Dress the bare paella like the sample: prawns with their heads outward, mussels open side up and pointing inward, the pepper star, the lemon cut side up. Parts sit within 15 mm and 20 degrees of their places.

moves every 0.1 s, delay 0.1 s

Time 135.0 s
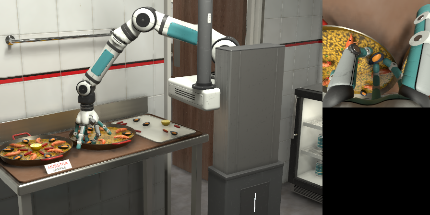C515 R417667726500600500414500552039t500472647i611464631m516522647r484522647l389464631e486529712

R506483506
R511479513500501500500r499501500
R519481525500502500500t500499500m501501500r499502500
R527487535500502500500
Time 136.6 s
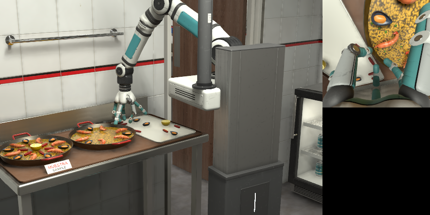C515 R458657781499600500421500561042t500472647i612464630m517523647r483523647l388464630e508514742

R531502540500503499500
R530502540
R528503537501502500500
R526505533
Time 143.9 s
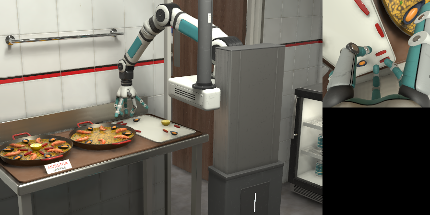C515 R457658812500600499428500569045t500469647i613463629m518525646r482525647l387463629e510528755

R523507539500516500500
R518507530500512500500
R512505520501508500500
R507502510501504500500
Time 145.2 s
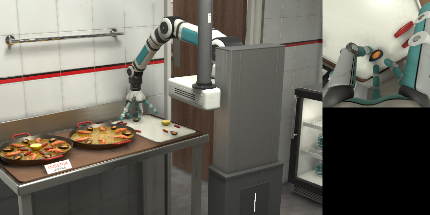C515 R467669830500600500446500584045t500469647i613463629m518525646r482525647l387463629e515542765

R502507500t500505500
Rt500505500m497496500r503496500
R501500499t500505500m497496500r503496500
Rt500505500m497496500r503496500
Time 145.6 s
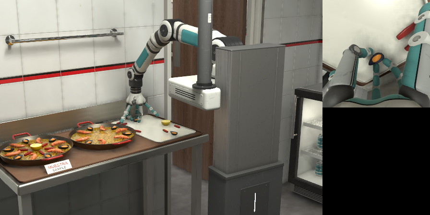C515 R467672830500600500446500584035t500475647i613463629m515521647r485521647l387463629e515545766

Rt500505500m497496500r503496500
Rt500505500m497496500r503496500
Rt500501500m500499500r501499500
Rt500503498i499501501m499498498r501498498l502501502
Ri498501502m499498498l504501504
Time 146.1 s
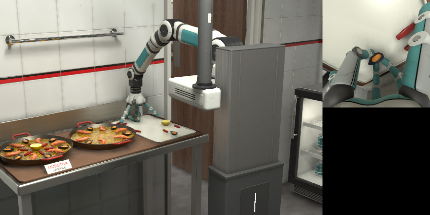C515 R467672830500600500446500584027t500479648i613463629m513518647r487518647l387463629e515545766

Ri497501502l505502505
R501498500i497501502r501499499l504501503
R501496500i497501502l501500501
R501494500i497501503
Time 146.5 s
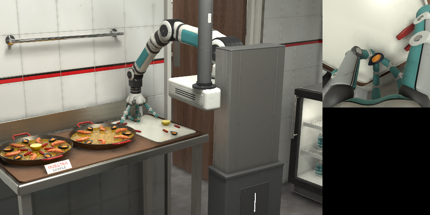C515 R467672830500600500446500584027t500479647i609465632m513518646r487518646l392465633e515545766

R501489499
R500483497
R495475491500501500500
R489472484500504500500t500502499i500500499
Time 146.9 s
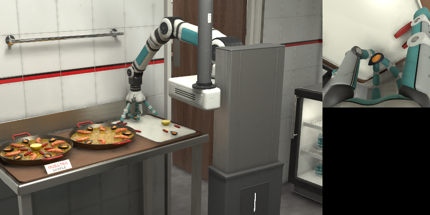C515 R466668829500600500446500584027t500479647i607465635m513518646r487518646l391465633e515542765

R479477473500506500500
R471485464499508500500i500500499
R467492459499508501500
R467496458500508501500
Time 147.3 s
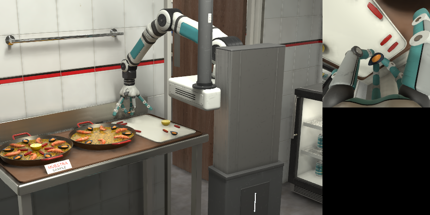C515 R457658818500600500453500588027t500479647i606466634m513518646r487518646l391464633e511533758

R467498458500508501500
R467498458499509501500
R466498458499509501500
R466498458500508501500
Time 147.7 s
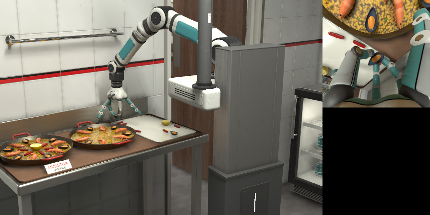C515 R442657800499600500465500594027t500479647i606466634m513518646r487518646l391464633e504530749

R466499458500508501500
R467499458500508501500
R467500458499508501500
R466500458499508501500
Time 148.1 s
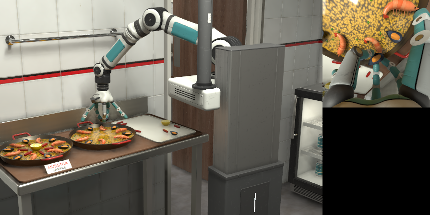C515 R426657781498600500477499597027t500479647i606466634m513518646r487518646l391464633e496531739

R466500458500508501500
R467501458500508501500
R469503461500508501500
R472503465500507501500
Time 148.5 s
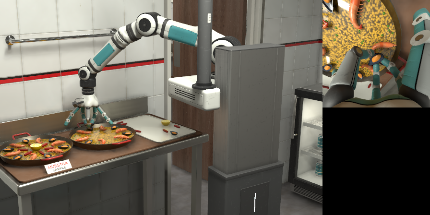C515 R410658763497600500490500599027t500479647i606466634m513518646r487518646l391464633e489537730

R479503473500505501500
R486502481499503501500
R494501490
hold
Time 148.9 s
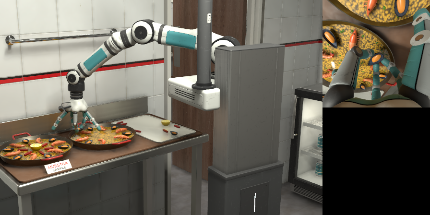C515 R400660751497600500498500600027t500479647i606466634m513518646r487518646l391464633e485544723

hold
hold
hold
R502506500500503500500
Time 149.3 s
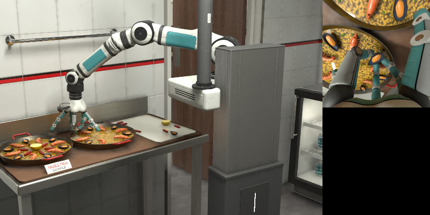C515 R399660750496600500498500600027t500479647i606466634m513518646r487518646l391464633e485544723

R502514500500506500500
R502515499
R501509499
R502505499
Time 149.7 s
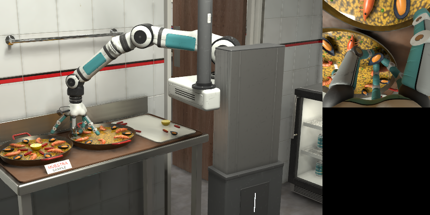C515 R399666750497600500504500600027t500479647i606466634m513518646r487518646l391464633e484549723

R502502500501501500500i500500501r500499500
Rt500501500i500500501m500499500
Rt500499500i499500500m500501500r500501500
Ri500500499m501501500r500501500
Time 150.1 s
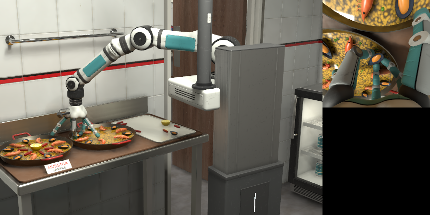C515 R399667750497600501505499600028t500479647i607465634m513518646r487518646l391464633e484549723

Rt500499500i500500499r499501500
Rt500499500m501501500r499501500
Rt500497500m502503500r498503500
Rt500496500i501500499l499500499
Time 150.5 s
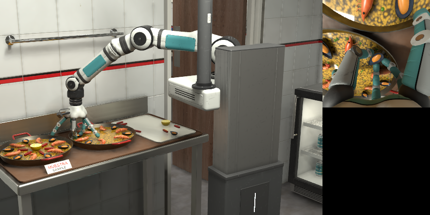C515 R399667750497600501505499600030t500477647i606466634m513519647r486519646l391464633e484549723

Ri504499498m502502500l498499498
Ri503499498r499501500l497499497
Ri504499497
R502494499i503499497l496499496
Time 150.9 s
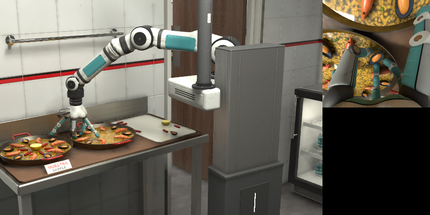C515 R399667750497600501505499600037t500473647i609465632m516521647r485521646l391464633e484549723

R504489500
R510483501500501500500
R518479503500503500500t500498500m501501500r499501500
R532481506500507500500m501502500r499502500
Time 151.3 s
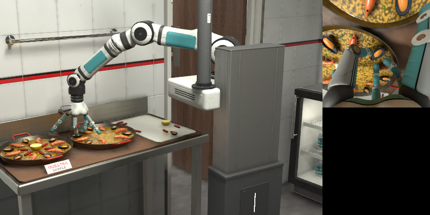C515 R402662750497600501506499600038t500473647i612464630m516522647r484522646l391464633e485544723

R545487508500510500500t500498500
R550493509499510500500r499501500
R551496509499510499500
R551498509500511499500
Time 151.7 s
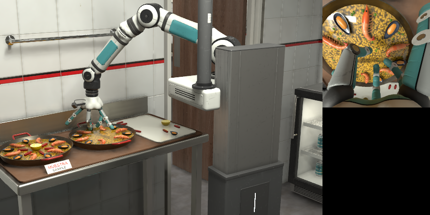C515 R421658754496600500520500598042t500471647i612464629m517523647r483523646l391464633e491526726

R551498509500511499500
R551499509500511499500
R551499509500511499500
R551499509500511499500
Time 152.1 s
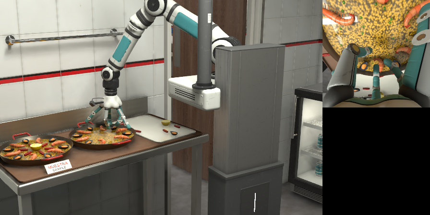C515 R443657758497600501536500593042t500471647i612464629m517523647r483523646l391464633e499515729

R551499509500511499500
R551499509500510499500
R551499510500510499500
R550499510500511499500
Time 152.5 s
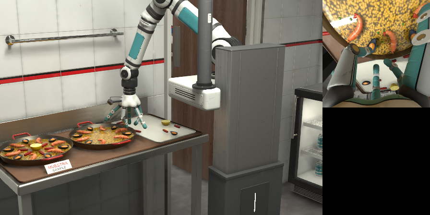C515 R465657762498600501551500586042t500471647i612464629m517523647r483523646l391464633e508507733

R550500509500511499500
R551501509500511499500
R551501509500511500500
R551501509499510500500
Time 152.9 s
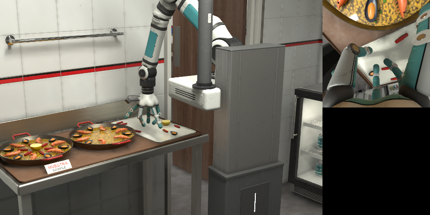C515 R487658767499600501565500576042t500471647i612464629m517523647r483523646l391464633e517502739

R550502509499510499500
R547504509500510499500
R543505508500509499500
R533505506500507499500
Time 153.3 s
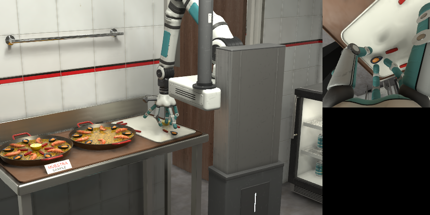C515 R508659771499600500576500565042t500471647i612464629m517523647r483523646l391464633e527500745

R523504503500505500500
R512502501
R505500500
hold
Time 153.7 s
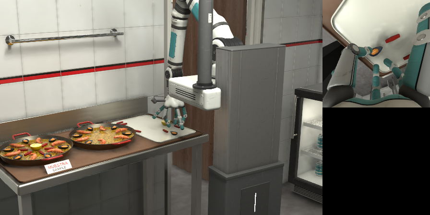C515 R516661772499600500580501561042t500471647i612464629m517523647r483523646l391464633e532500750

hold
hold
R502509500
R502519500
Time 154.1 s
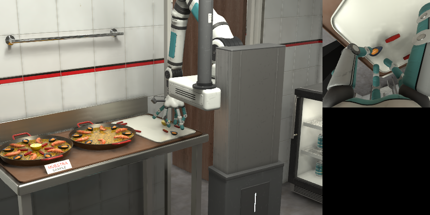C515 R516661772500600500579500561042t500471647i612464629m517523647r483523646l391464633e532500750

R502522500500501500500
R501519500t500502500m499498500r501499500
R502513499501500500500t500506500m497496500r503496500
R501507500m497496500
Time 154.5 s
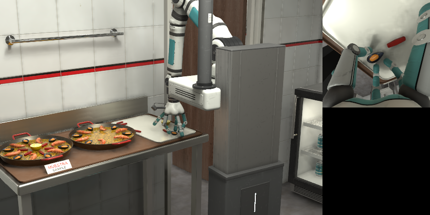C515 R517671772500600500580500560040t500472647i612464629m516523647r483523646l391464633e528508755

R501502500t500506500m497496500r503496500
Rt500505500m497496500r503496500
Rt500505500m497496500r503496500
Rt500501500m497495500r500499500
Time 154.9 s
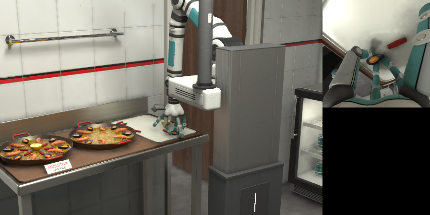C515 R516672772500600501580500560028t500479647i612464629m513518647r486519647l391464633e528509756

Rm497495500
Rm497495499r500500499
Rt500504499i499500501m499499499r502497499l497499497
R501499499i498501502l498500498
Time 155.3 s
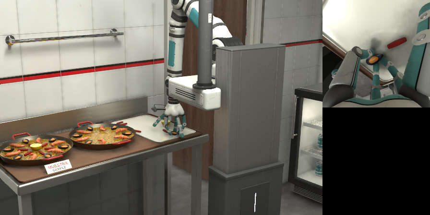C515 R516672773500600501580500560025t500479647i612464629m510514647r486519647l391464633e528509756

R501497499t500504498i497501503l499500499
R502495500i496501504l499500499
R501489500i496501504r502496498l499499499
R499483498
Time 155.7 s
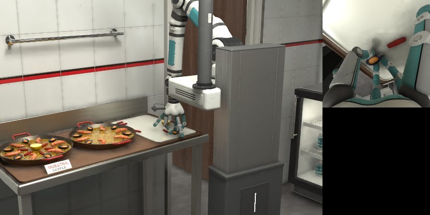C515 R517670772500600500580500560025t500480647i609465632m510515647r487519647l393465634e528508755

R493476494t500503499i499500500l498499498
R485472489499500500500
R471478482
R460486474499500499500
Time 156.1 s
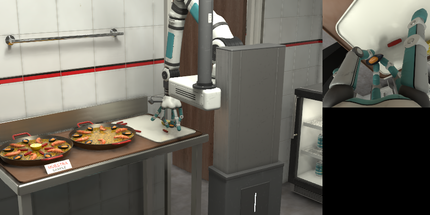C515 R511660769500600500580500560025t500480647i605466636m510515647r487518647l394465635e529500748

R455493471
R454496471
R455498471
R455499471499500500500
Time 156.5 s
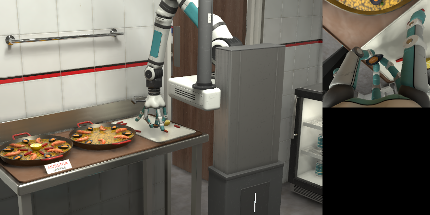C515 R491657757502600500580499560025t500480647i604466637m510515647r487518647l394465635e519499736

R455499471
R454499471
R455501471499500501500
R455502472
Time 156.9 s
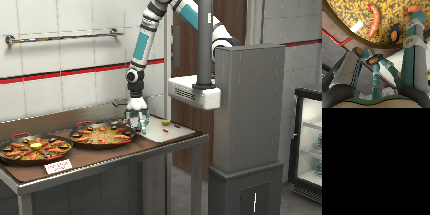C515 R467658742502600499580499560025t500480647i604466637m510515647r487518647l394465635e507503724

R458503473499500500500
R462504475
R471504481
R481503487499500501500
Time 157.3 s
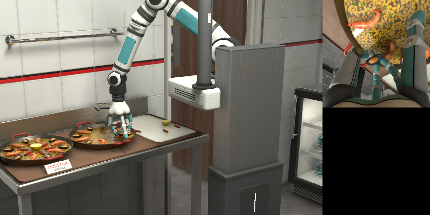C515 R451660732503600498580499560025t500480647i604466637m510515647r487518647l394465635e500508719

R491501494
hold
hold
hold
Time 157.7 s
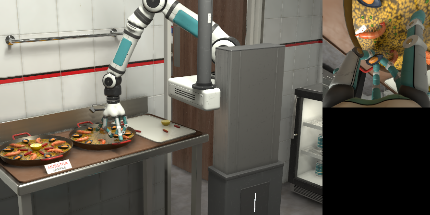C515 R447660730502600498580500560025t500480647i604466637m510515647r487518647l394465635e498511717

Rm501499500r501496499
hold
hold
R501507500501498501500
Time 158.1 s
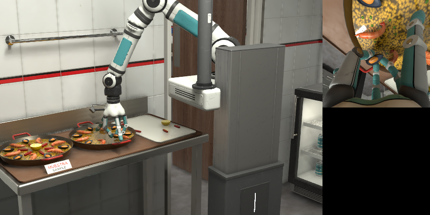C515 R447660730502600497580500560025t500480647i604466637m511515647r487518647l394465635e498510717

R501515501503497502500
R501515500
R501510500
R501505500
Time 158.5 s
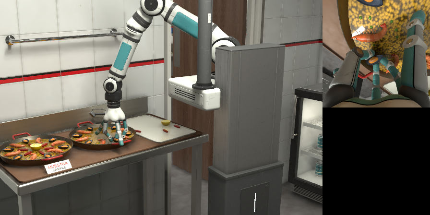C515 R447666731501600500578500562025t500480647i604466637m511515647r487518647l394465635e495514717

R502502500t500502499i504499497r501497498l498499498
Rt500501500i501500499r500499500l499500499
Rt500499500i499500500m500501500r500501500l499500500
Ri499500501m501501500r499501500
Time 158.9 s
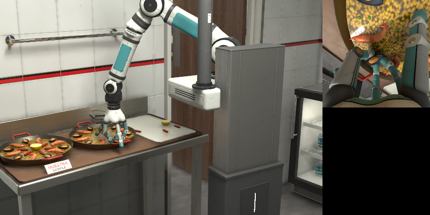C515 R447667731500600500578500562026t500479647i604466637m511515647r486519647l395466636e495515717

Rt500499500i497501502
Rt500499500m501502500r499501500l499500500
Rt500497500i498501502m502503500r498503500l502500501
Rt500493500i503499498m504506500r497504500l498499498
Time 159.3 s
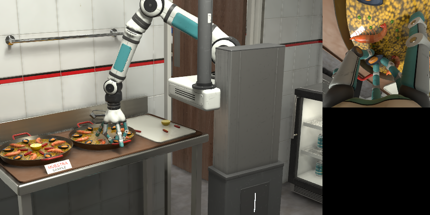C515 R447667731500600500578500562028t500478647i601467639m512516647r486520647l393465635e495515717

Ri508497494l496499496
Rt500497500i508498493r499501500l492498493
Ri507498494
Ri505499495
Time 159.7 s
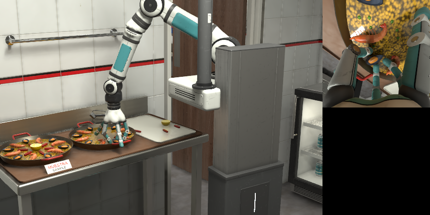C515 R447667731500600500578500562039t500472647i608465633m516521647r483523647l394466635e495515717

Ri503499497l494498495
R502495500l494498495
R503489501
R508482506
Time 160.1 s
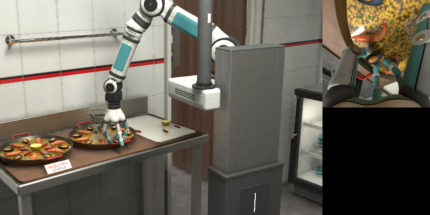C515 R447666731500600500578500562039t500473647i612464630m516521647r483523647l389464631e495514717

R515479513t500503500m499498500r502498500
R526482524r502497499
R535488533500501500500t500503499i499500501m498498499l501500501
R539493537t500502500i501500499m499499500l500500499
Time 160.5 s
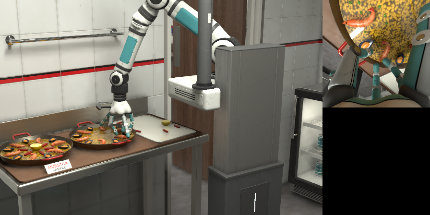C515 R458658741500600500579500562034t500475647i612464630m515520647r485520647l388464630e503506722

R541497537500501500500t500502499
R541498537t500503499i498501502m499499499r501499499l501500501
R540498537501501500500t500501500i501500500m499499500r501499500l498499498
R540499537r500500501
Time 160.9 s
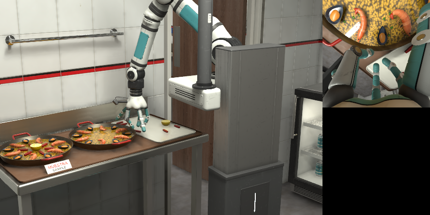C515 R473657756500600500579500561031t500478646i612464630m514519646r486520646l390464632e510503731

R541499537t500501500i498500501m499499500r500499500l499500499
R540499537500501499500t500501500i500499500l498499498
R540499537r501499499
R540500538501501500500r501499500l496499496
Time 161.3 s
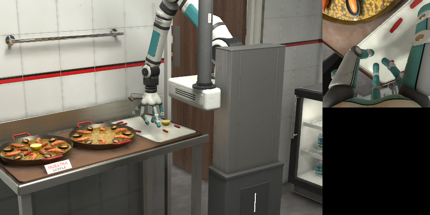C515 R491657772500600500580500560029t500479646i612463630m513518646r486519646l390464632e520502741

R540500537501501500500t500499500l498500498
R540501537l498500498
R540503537l497499497
R538505534500501500500
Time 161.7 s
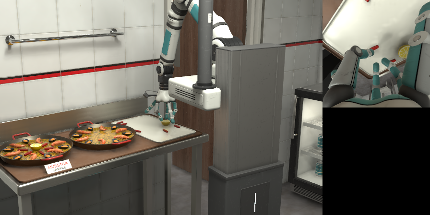C515 R508658789500600500581500559029t500478646i613463629m513518646r487518646l390464632e530502751

R534505531
R526505524501501499500l498499498
R518504516
R509502508
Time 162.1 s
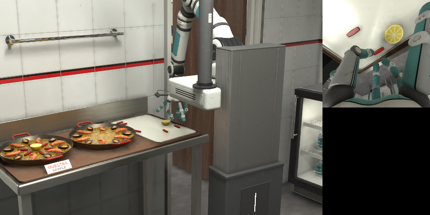C515 R521661801500600500581500558029t500478646i613463629m513518646r487518646l388464630e539506759

hold
R501499499
hold
hold
hold
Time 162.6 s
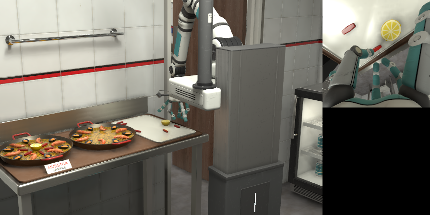C515 R522661803500600500581499558029t500478646i613463629m513518646r487518646l387463629e540507761

R500512499
R500523499500501501500
R500521500
R501513500500500500500
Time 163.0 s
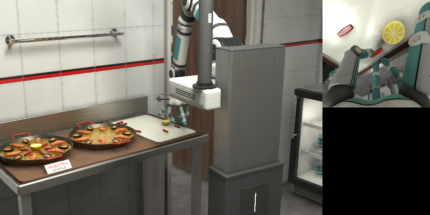C515 R522667803500600500582500557029t500478646i613463629m513518646r487518646l387463629e539511763

R501506499
R500502499
R497500496
R493499493
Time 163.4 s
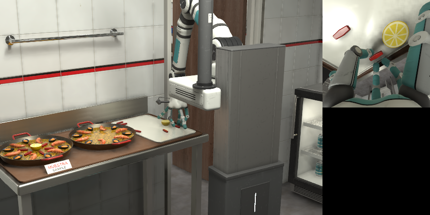C515 R522670802500600500582500558029t500478646i613463629m513518646r487518646l387463629e538514765

R491499492
R492500492
R496501494
R500499498
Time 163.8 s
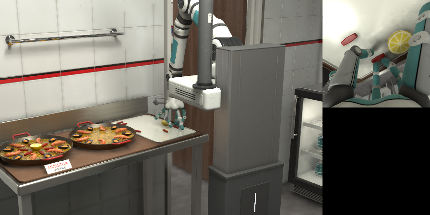C515 R518671799500600500582500558029t500478646i613463629m513518646r487518646l387463629e535514764

R501495500
R501490500
R503485500
R504482502
